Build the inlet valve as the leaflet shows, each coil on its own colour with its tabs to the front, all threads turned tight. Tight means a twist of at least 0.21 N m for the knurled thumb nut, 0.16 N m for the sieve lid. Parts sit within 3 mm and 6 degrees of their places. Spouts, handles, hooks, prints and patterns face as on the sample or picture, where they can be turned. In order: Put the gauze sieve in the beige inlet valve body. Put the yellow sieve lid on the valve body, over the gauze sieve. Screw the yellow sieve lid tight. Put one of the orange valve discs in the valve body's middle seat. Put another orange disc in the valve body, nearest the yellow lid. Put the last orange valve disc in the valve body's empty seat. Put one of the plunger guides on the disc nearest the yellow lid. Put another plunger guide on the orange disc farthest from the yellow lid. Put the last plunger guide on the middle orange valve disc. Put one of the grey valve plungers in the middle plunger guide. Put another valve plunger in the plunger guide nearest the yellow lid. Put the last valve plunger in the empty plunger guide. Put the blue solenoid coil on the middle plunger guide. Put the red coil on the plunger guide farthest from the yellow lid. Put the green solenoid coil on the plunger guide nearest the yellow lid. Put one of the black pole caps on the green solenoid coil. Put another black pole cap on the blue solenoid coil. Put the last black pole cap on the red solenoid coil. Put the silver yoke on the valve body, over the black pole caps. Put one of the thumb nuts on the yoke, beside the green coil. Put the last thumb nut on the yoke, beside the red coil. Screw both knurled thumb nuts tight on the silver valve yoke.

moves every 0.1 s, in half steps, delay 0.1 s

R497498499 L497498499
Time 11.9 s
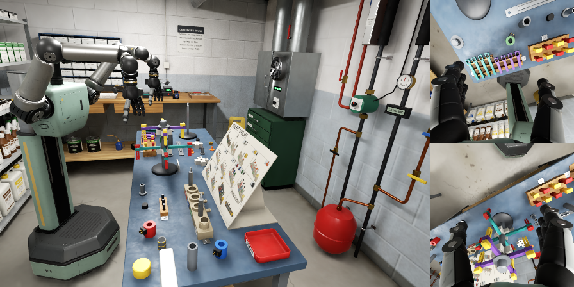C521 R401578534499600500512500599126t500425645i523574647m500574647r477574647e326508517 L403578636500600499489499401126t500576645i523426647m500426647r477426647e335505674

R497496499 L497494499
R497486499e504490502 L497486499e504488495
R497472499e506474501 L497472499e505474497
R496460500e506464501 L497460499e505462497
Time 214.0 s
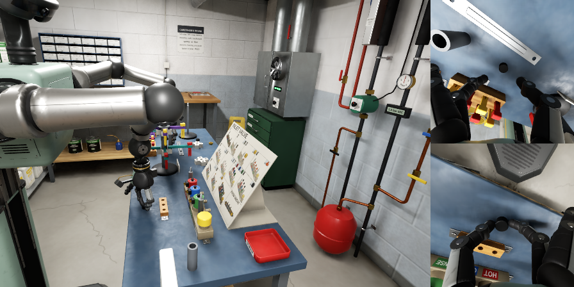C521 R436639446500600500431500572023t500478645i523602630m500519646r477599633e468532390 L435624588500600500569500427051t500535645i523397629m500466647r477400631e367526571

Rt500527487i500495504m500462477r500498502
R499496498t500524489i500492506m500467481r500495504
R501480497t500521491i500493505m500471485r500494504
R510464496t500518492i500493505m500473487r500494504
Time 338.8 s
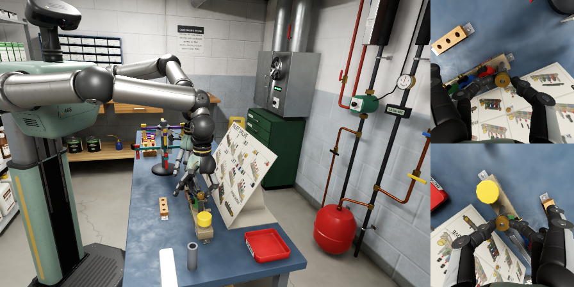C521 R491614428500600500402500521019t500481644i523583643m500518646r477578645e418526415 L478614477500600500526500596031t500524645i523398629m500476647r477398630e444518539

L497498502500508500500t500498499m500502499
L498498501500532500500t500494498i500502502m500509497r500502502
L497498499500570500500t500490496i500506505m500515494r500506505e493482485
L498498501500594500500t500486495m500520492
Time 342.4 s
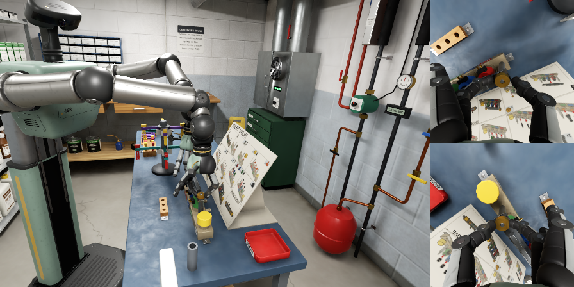C521 R491614428500600500402500521019t500481644i523583643m500518646r477578645e418526415 L478614477500600500527500596030t500525645i523401632m500477646r477401632e444517539

L497498502500508500500t500498500m500501500
L497498502500532500500t500493498i500498498m500511497r500499499
L497498502500570500500t500484494i500501500m500525490r500502502
L497498502500592500500t500476490i500504503m500535482r500505504
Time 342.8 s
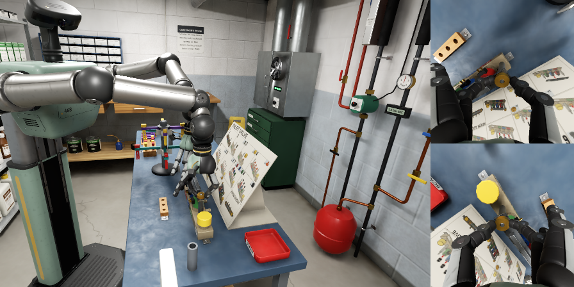C521 R491614428500600500402500521019t500481644i523583643m500518646r477578645e418526415 L478614477500600500553500585022t500521644i523402633m500481646r477400632e443515539

L497498502500600500500t500479491i500505504m500532484r500507505e490474480
L498498501500602500500t500481492i500504503m500529486r500507505
L497498502500604500500t500483493i500503502m500526488r500507505
L497498502500600500500t500485494m500524490r500507504
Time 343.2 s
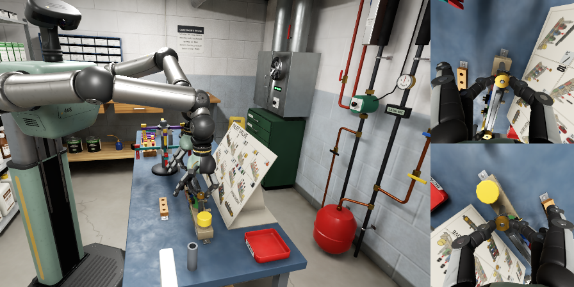C521 R491614428500600500402500521019t500481644i523583643m500518646r477578645e418526415 L478614477500600500594500533020t500520644i523409639m500482646r477407637e441511537

L497498502501600502500t500486495m500522491r500507504e495494489
L497498502501580502500i500499499m500521491r500506504
L497498502500538500500t500487495m500520492r500507504e502508496
hold
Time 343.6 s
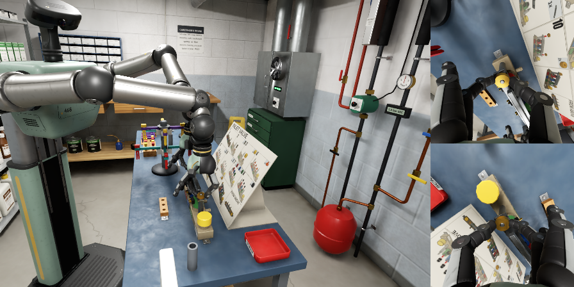C521 R491614428500600500402500521019t500481644i523583643m500518646r477578645e418526415 L478614477500600500596500471021t500520644i523414642m500482646r477415642e440508535

Lt500487496i500497498m500519493r500502501
Lr500501500
L497498502500498500500t500494498i500498499m500510497
L497498502500496500500t500500499i500499500m500501500r500499500
L498498501500490500500t500501500m500499500r500499500
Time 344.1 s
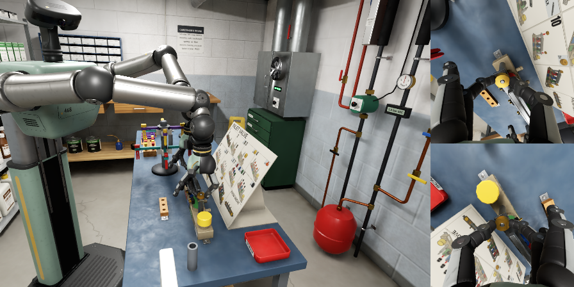C521 R491614428500600500402500521019t500481644i523583643m500518646r477578645e418526415 L478614477500600500595500470022t500521645i523415642m500482646r477420644e440508536

L498498501500478500500
L497498499499456498500i500501501m500499500
L496498500499428498500t500501500i500501500m500499500r500499499
L497498502500410500500t500503500i500498499m500497500r500498499
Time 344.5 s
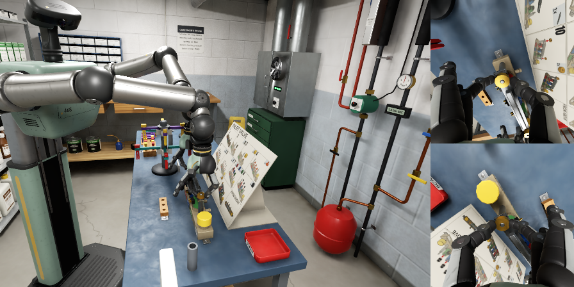C521 R491614428500600500402500521019t500481644i523583643m500518646r477578645e418526415 L478614477500600500599500489025t500522645i523414642m500480646r477418644e441510537

L498498501500404500500t500504500
L497498499500404500500e507524500
L496498500500406500500t500501500i500493495r500494496
L497498502501404497500i500493495m500499500r500490493e504518500
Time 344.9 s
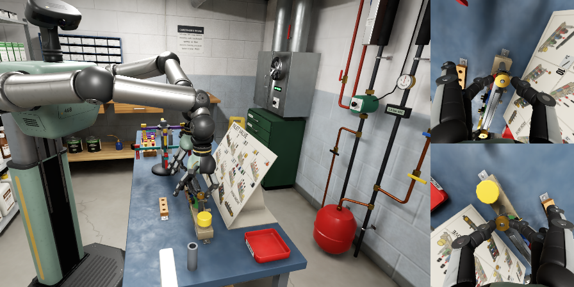C521 R491614428500600500402500521019t500481644i523583643m500518646r477578645e418526415 L478614477500600500583500556031t500526645i523414642m500477647r477416643e443515539

L497498502502404499500i500488491m500499500r500489493e501508494
L498498501500426500500m500499500r500488491
L498498501500464500500i500492494m500499500r500491493
L497498502500490500500
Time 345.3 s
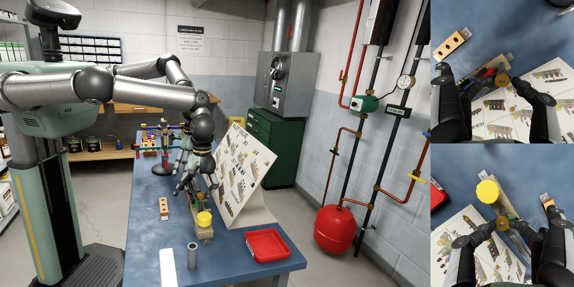C521 R491614428500600500402500521019t500481644i523583643m500518646r477578645e418526415 L478614477500600500528500596032t500526645i523404635m500476647r477403634e444518540

Li500496497
Lt500501500i500496496r500496496
Lt500497500i500495496m500504500r500496496
L497500499500502500500t500496500m500505500
L497500499499506498500m500505500
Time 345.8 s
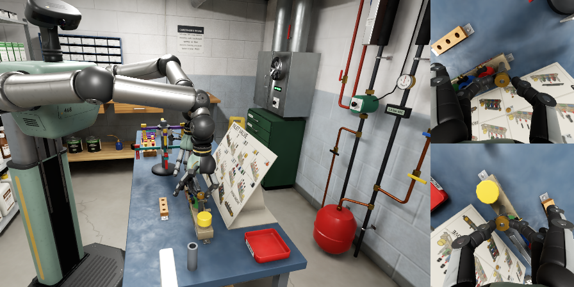C521 R491614428500600500402500521019t500481644i523583643m500518646r477578645e418526415 L478614477500600500527500596032t500526645i523401633m500476647r477402633e444518540

L498498501499508498500t500496500
L497496502500530500500t500494498i500499499m500509497r500497497
L497498502501568502500t500488496i500502502m500520492r500499499
L497498502500594500500t500483493i500505504m500528487r500503502e492478484
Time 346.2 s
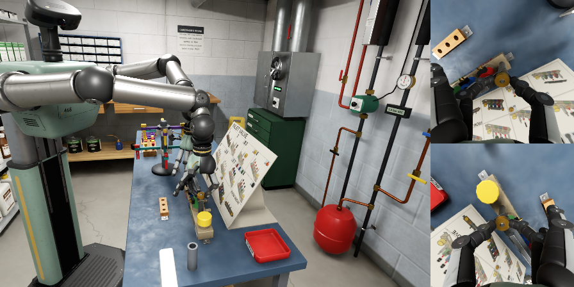C521 R491614428500600500402500521019t500481644i523583643m500518646r477578645e418526415 L478614477500600500538500593024t500522645i523399631m500480647r477402633e444517540

L498498501500602500500t500485494i500507506m500524489r500505503
L498498501500602500500i500507506m500524490r500505503
L498498501500602500500t500486495i500507505m500522491r500502501e489476483
L497498502500602500500
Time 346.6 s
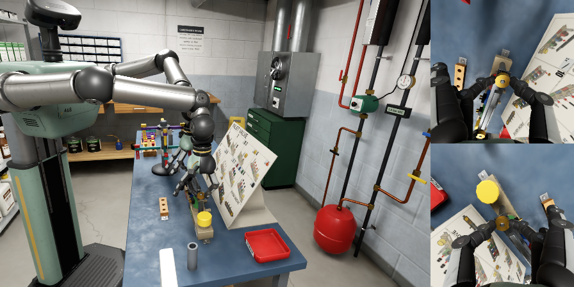C521 R491614428500600500402500521019t500481644i523583643m500518646r477578645e418526415 L478614477500600500590500543021t500521644i523406636m500482646r477411640e442512537

L497498502500600500500m500521491r500498499e495492489
L498498501499578503500t500487496
L498498501498536501500m500520492
hold
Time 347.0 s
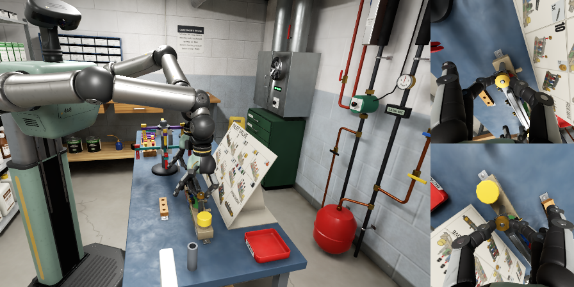C521 R491614428500600500402500521019t500481644i523583643m500518646r477578645e418526415 L478614477500600500597500474021t500521644i523414642m500482646r477413641e440508536

Lt500488496i500497498
L497498502502500499500m500519493
Lt500489496m500518493
Lm500517493
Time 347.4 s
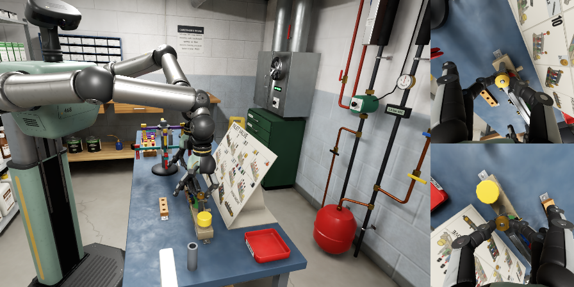C521 R491614428500600500402500521019t500481644i523583643m500518646r477578645e418526415 L478614477500600500595500470021t500521644i523414642m500482646r477411640e440508536

Lt500490497m500517494
Lm500516494
hold
Lt500490497
L497498502t500491497m500515495
hold
Lm500514495
Lt500493498i500498499m500511496
L497498502500498500500t500498499i500499500m500504499
L497498502500494500500t500501500m500499500
L497498502500484500500i500501500
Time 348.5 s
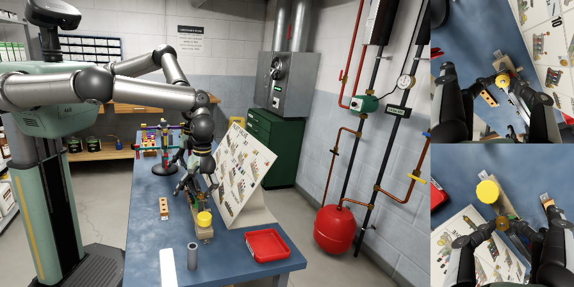C521 R491614428500600500402500521019t500481644i523583643m500518646r477578645e418526415 L478614477500600500596500471023t500522645i523413641m500482646r477411640e440508536

L497498502500470500500m500499500
L497498499500442500500t500501500m500499500
L497498499499418498500t500503500i500496498m500497500r500499499
L497498502499408498500t500504500m500496500
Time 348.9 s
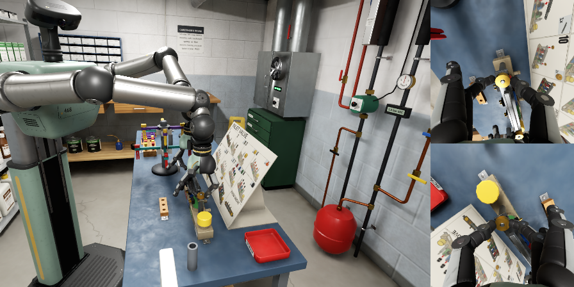C521 R491614428500600500402500521019t500481644i523583643m500518646r477578645e418526415 L478614477500600500600500505025t500523645i523418644m500480647r477411640e441510537

L497498502500406500500
L497498499500406500500t500501500i500493495r500495496
L497498499500412500500i500490493r500491494e506522499
L497498502500444500500i500486490m500499500r500486489
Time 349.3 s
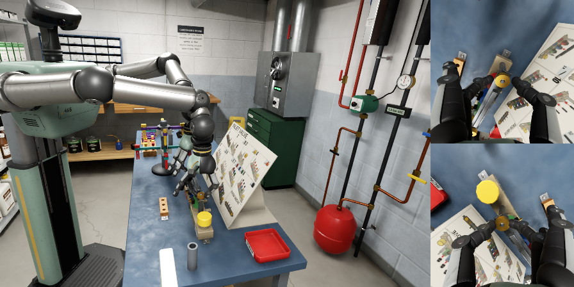C521 R491614428500600500402500521019t500481644i523583643m500518646r477578645e418526415 L478614477500600500573500568032t500526645i523414642m500477647r477413641e443516539

L497498502501480497500i500488491
Li500493494r500493494
L497498499500500500500i500495496
Li500494495r500496497
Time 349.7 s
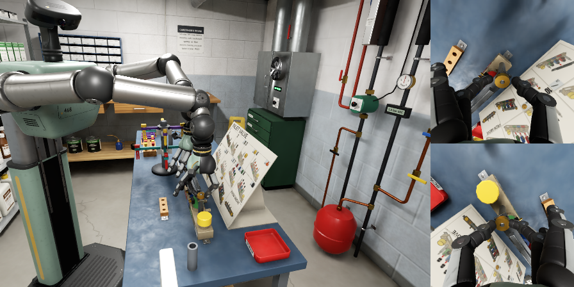C521 R491614428500600500402500521019t500481644i523583643m500518646r477578645e418526415 L478614477501600500560500580033t500526645i523403634m500476647r477405636e444517540

hold
L497498502t500499500m500502500r500492493
L497498502500502500500t500495500m500505500
L498498501m500505500
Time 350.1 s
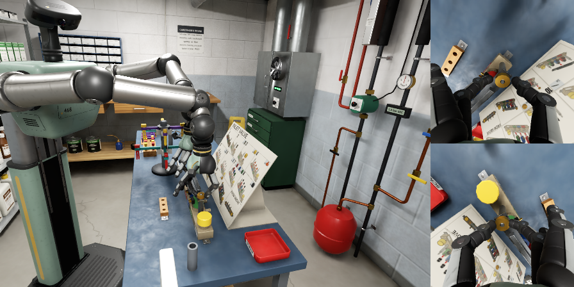C521 R491614428500600500402500521019t500481644i523583643m500518646r477578645e418526415 L478614477500600500561500579030t500525645i523398630m500477647r477401632e444517540

L498498501500506500500t500495500m500504500
L498498501500516500500t500497499m500505498
L497498499500546500500t500491497i500502502m500515494r500500499
L496498500500576500500t500485494i500506505m500524489r500503502
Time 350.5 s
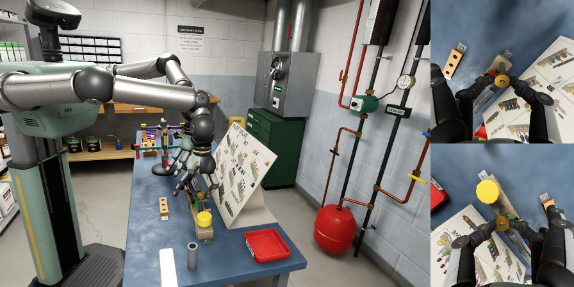C521 R491614428500600500402500521019t500481644i523583643m500518646r477578645e418526415 L478614477500600500573500568022t500521645i523398630m500481646r477401632e443516539

L497498502500590500500t500485494i500508506m500523490r500506505
L498498501498590501500t500485494i500507506m500522491r500505504e490478485
L498498501498590501500i500506505r500504503
L497498502500586500500i500507504
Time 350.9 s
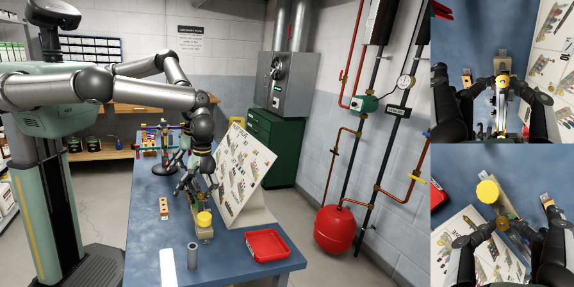C521 R491614428500600500402500521019t500481644i523583643m500517646r477578645e418526415 L478614477500600500600500506020t500520644i523406636m500483645r477408638e442511537

L497498502500554500500t500486495r500503502
hold
L498498501500502500500m500521492
Lm500520492r500501500
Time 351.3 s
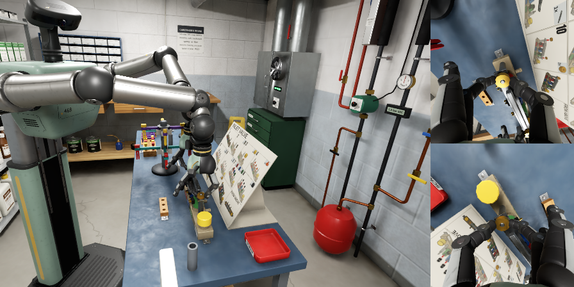C521 R491614428500600500402500521019t500481644i523583643m500518646r477578645e418526415 L478614477500600500598500482020t500520644i523416643m500483646r477411640e441509536

Lr500501501
Lt500490497i500496497m500515495
L497498502500498500500t500497499i500498499m500505498
L497498502500494500500t500501500i500499500m500499500r500499500
L497498502500484500500
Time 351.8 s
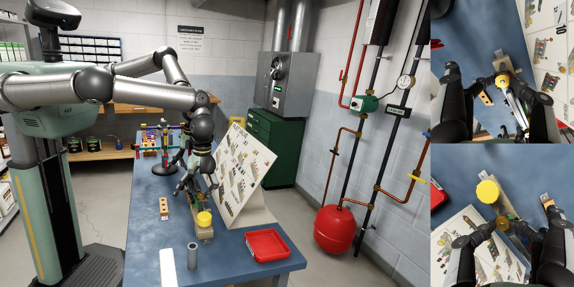C521 R491614428500600500402500521019t500481644i523583643m500518646r477578645e418526415 L478614477500600500599500483022t500521644i523417644m500482646r477412641e441510536

L497498502500468500500t500501500
L497498499501436497500m500499500
L497498499501408497500t500503500i500496498m500496500r500497498
L497498502500394500500t500503500m500496500e509526504
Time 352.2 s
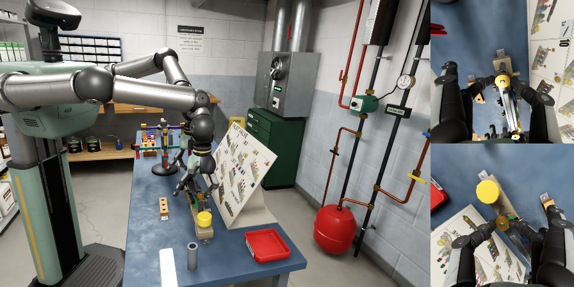C521 R491614428500600500402500521019t500481644i523583643m500518646r477578645e418526415 L478614477500600500599500510025t500523644i523416643m500480646r477412641e442512537

L497498502500392500500m500497500
L497498499499394498500t500501500i500493495r500495496
L497498502499400498500i500488491e503512498
L497498502500438500500i500490493r500490492
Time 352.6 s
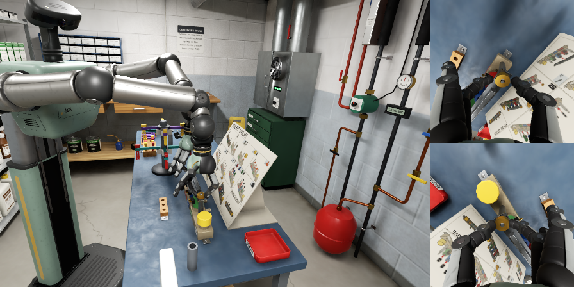C521 R491614428500600500402500521019t500481644i523583643m500518646r477578645e418526415 L478614477500600500561500579031t500526644i523413642m500476646r477409639e444517540

L496498500500478500500t500501500m500499500r500489491
Li500490492r500490492
Lr500493494
L498498501t500499500m500501500
